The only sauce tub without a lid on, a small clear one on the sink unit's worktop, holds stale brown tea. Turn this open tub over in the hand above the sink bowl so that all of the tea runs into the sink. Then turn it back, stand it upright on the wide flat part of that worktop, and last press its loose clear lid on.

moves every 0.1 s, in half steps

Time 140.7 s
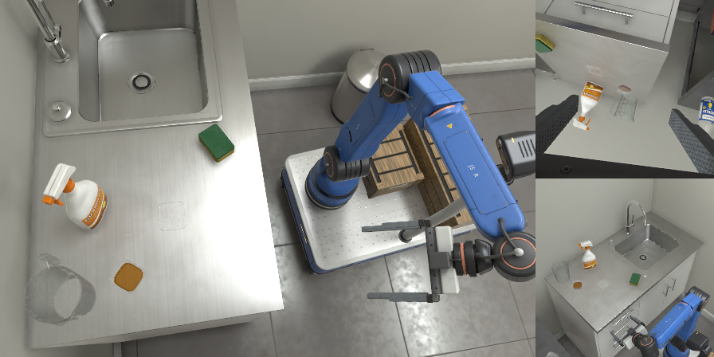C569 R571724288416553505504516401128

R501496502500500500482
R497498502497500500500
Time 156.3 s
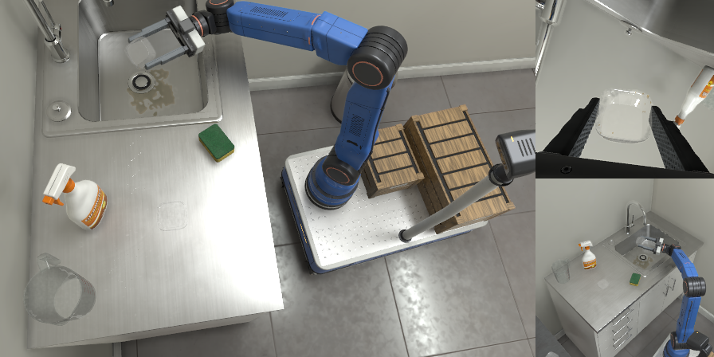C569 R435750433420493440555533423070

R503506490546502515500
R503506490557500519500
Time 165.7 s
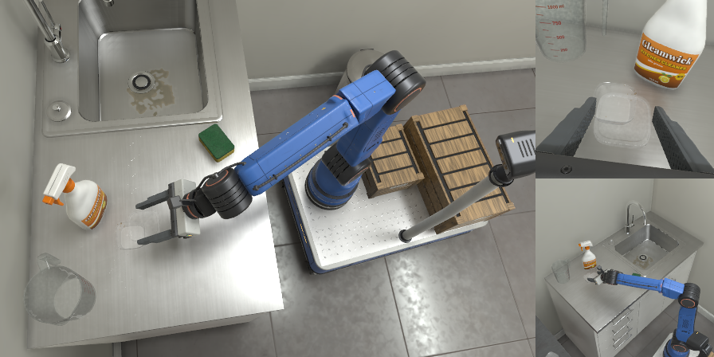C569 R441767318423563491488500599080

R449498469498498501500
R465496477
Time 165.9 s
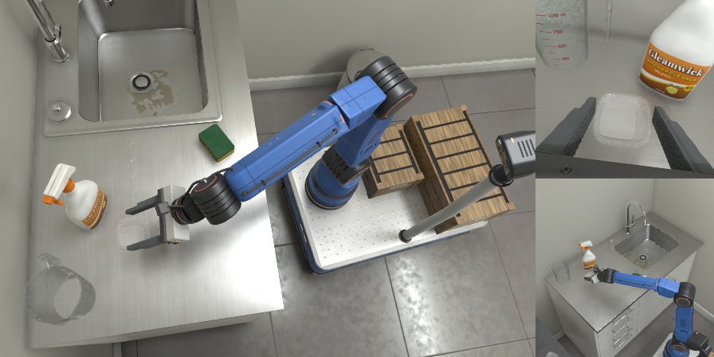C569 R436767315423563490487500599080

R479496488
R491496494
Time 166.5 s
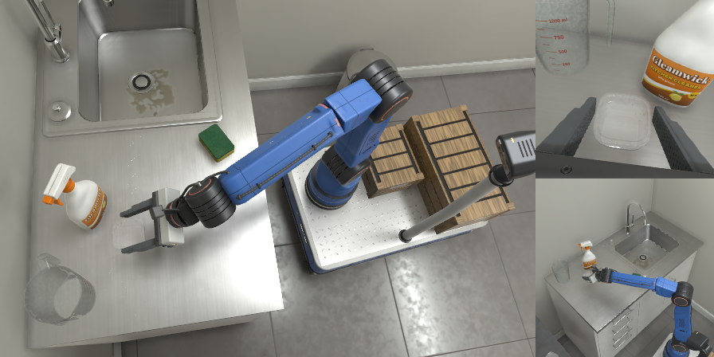C569 R433767314423563490487500599080

hold
hold
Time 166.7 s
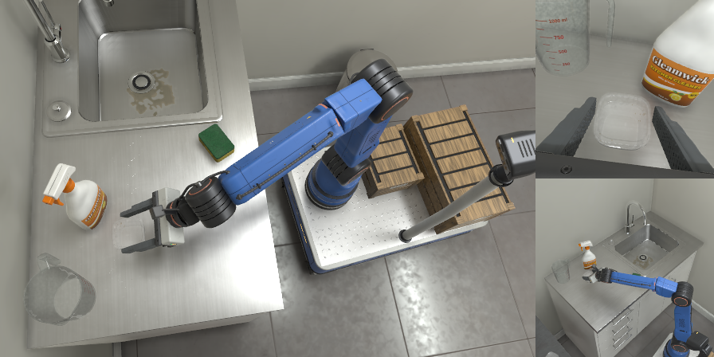C569 R433767314423563490487500599080

hold
R501496502
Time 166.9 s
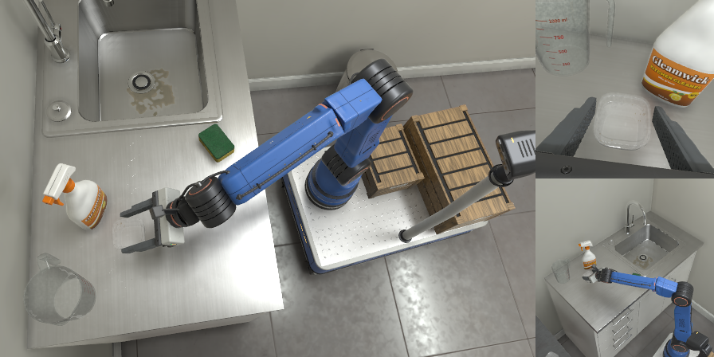C569 R433767314423563490487500599080

hold
hold
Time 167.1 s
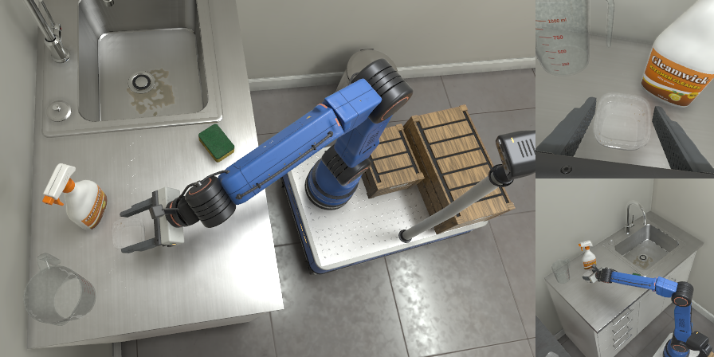C569 R433767314423563490487500599080

hold
R502498499503500498500
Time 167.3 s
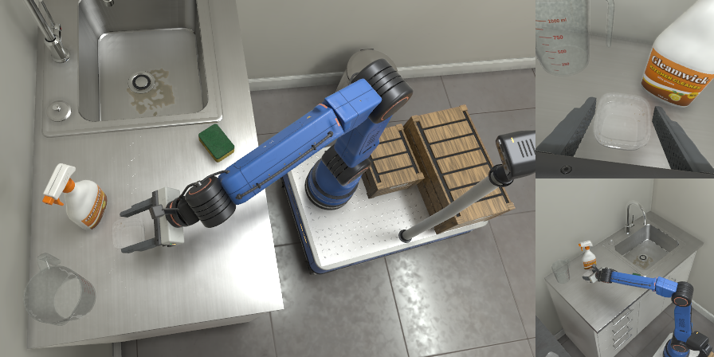C569 R433767314423563490487500599080

R500502497508500494500
R499506496510500493500
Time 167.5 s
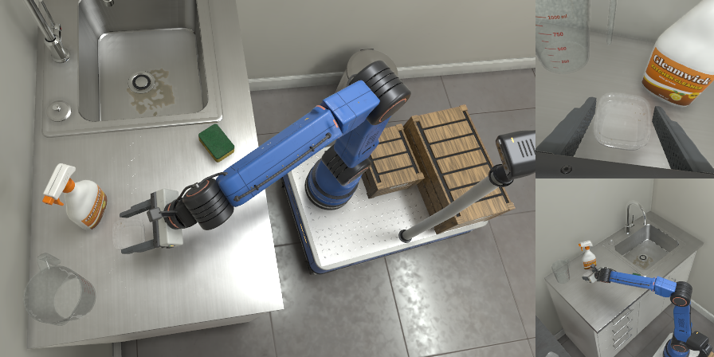C569 R433768313424565492487497599080

R501506494510500493500
R502504499505500494500
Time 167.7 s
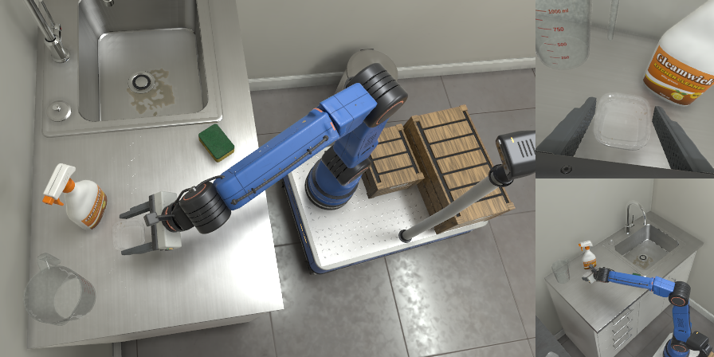C569 R433769313426567494487494599080

R504506502
R504504505498500501500
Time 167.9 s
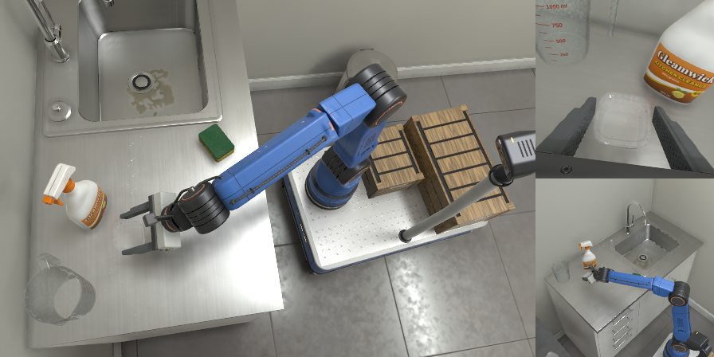C569 R433770313427568494487494599080

R505500504496500505500
R505500504493500508500
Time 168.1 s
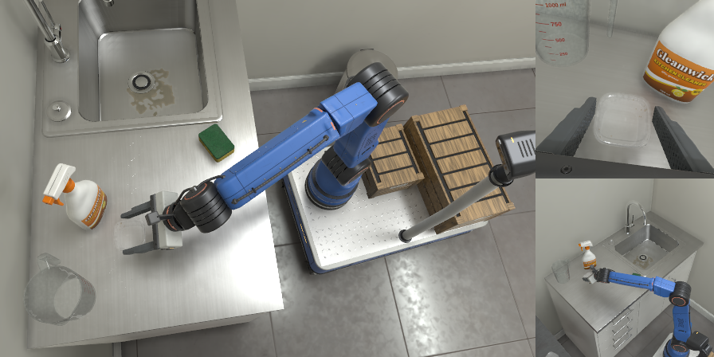C569 R433770314425566493487495599080

R504502502492500509500
R501502502492500506500
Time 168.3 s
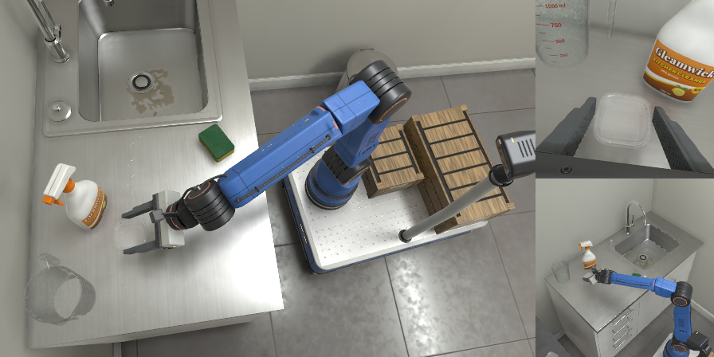C569 R434771314423563491487498599080

R503500500494500505500
hold
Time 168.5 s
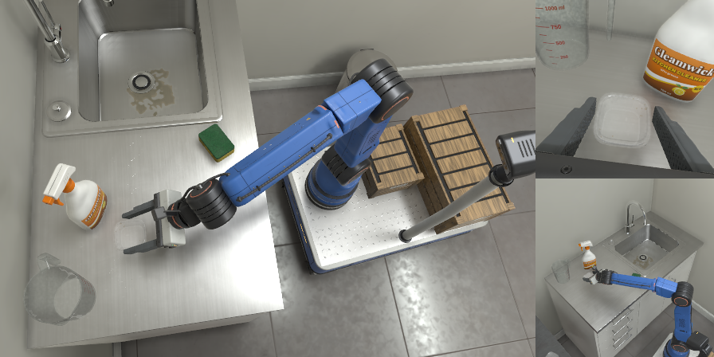C569 R434771314422562490487500599080

R502500499498500501500
hold
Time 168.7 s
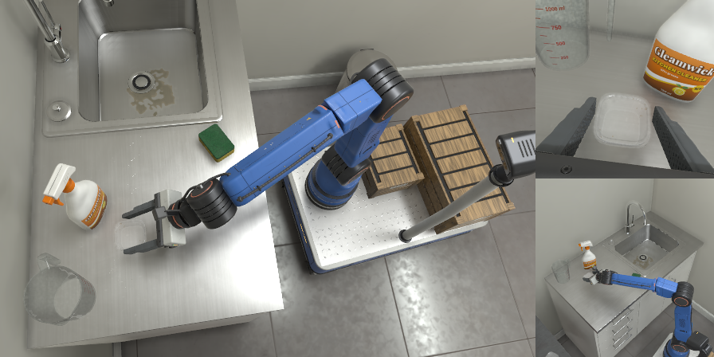C569 R434771314422562490487501599080

hold
R503500500500500500510
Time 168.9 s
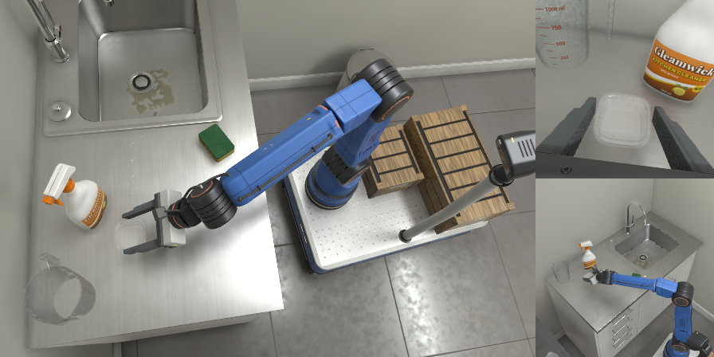C569 R434771314422562490487501599080

hold
hold
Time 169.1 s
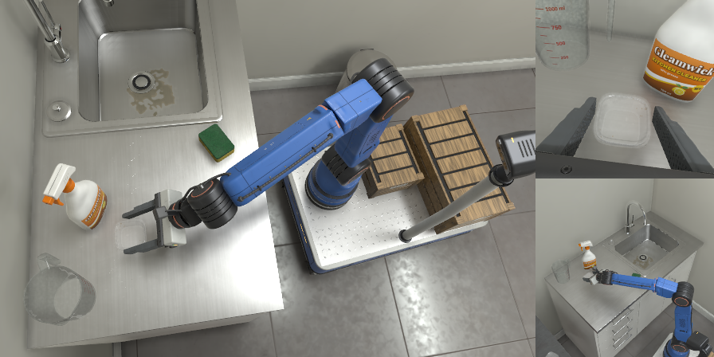C569 R434771314422562490487501599080

hold
hold
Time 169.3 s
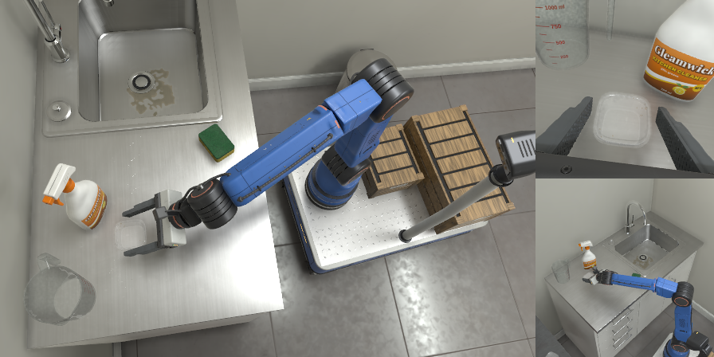C569 R434772314422562490487501599090

hold
R502494499
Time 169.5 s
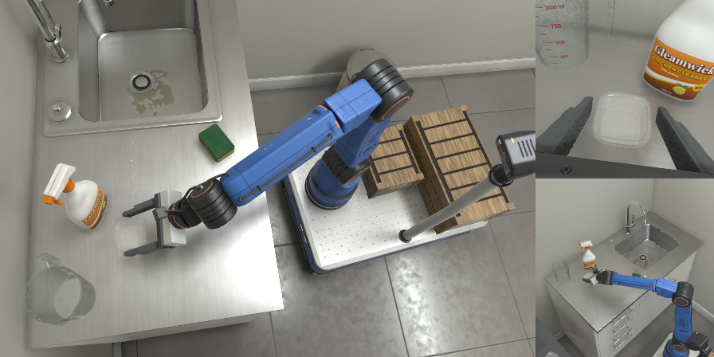C569 R434772314422562490487501599090

R502488499
R503484500502500499500
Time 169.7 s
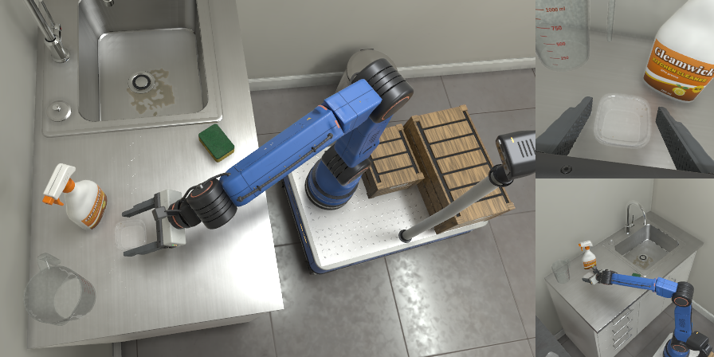C569 R434771314422562490487501599090

R504482502
R503482500
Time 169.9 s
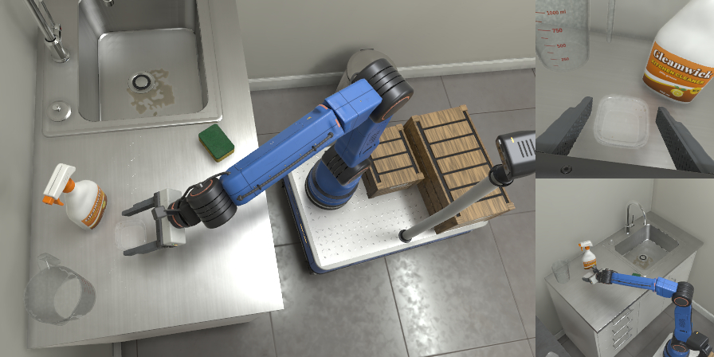C569 R434769314422562490487500599090

R503486500
hold
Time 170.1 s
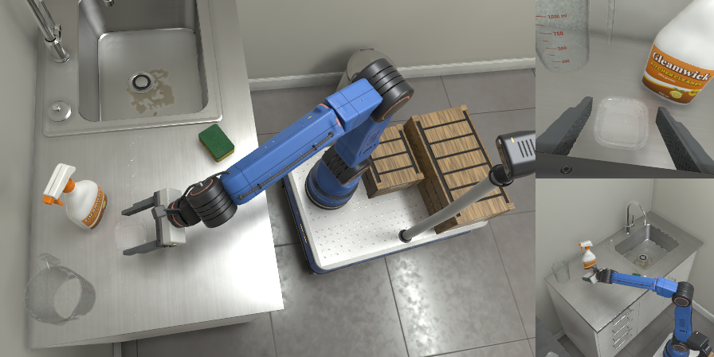C569 R434768314422562490487500599090

hold
R503496500500500500497
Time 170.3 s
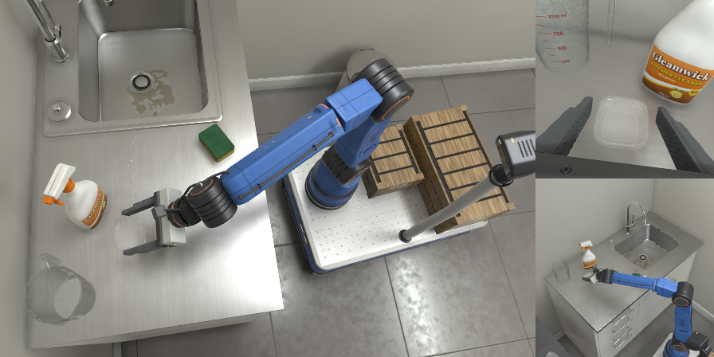C569 R434768314422562490487500599090

hold
hold
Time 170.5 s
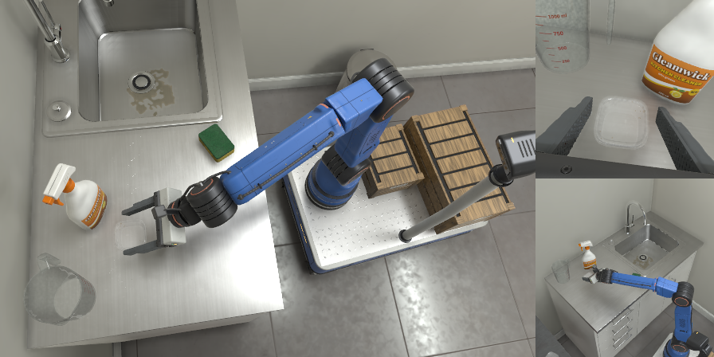C569 R434768314422562490487500599089

hold
R502496499500500500497
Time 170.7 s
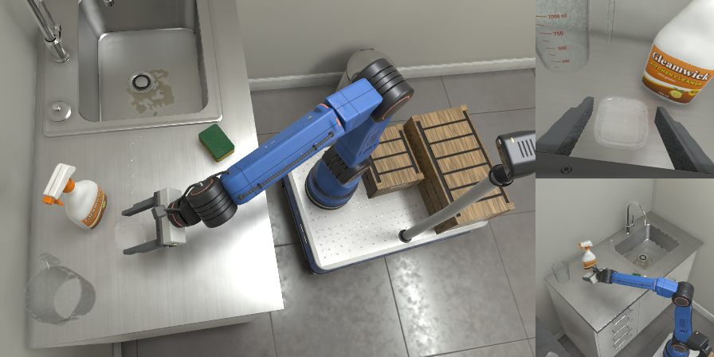C569 R434768314422562490487500599084

hold
R502496499500500500497
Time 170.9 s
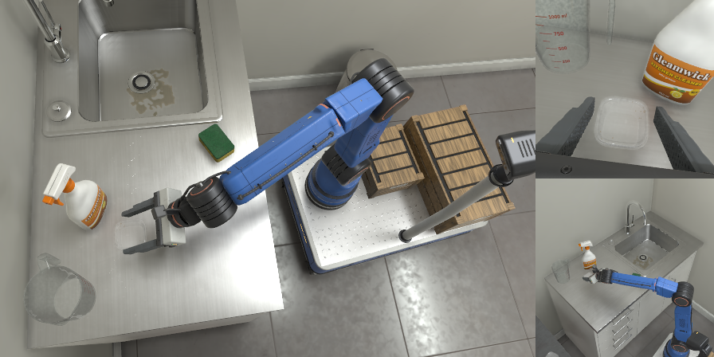C569 R434768314423562490487500599081

hold
R501498502500500500497
